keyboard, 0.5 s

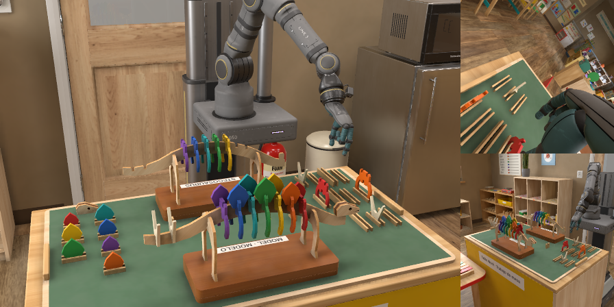R 288 493 1217, -11 99 -3, 31 0 -95, 37, tips 13 5 105, 12 73 106, 5 36 62. Base. Camera 653, 0 39 92, 100 0 0

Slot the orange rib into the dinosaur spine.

> d58 f48 w4 i1 l4
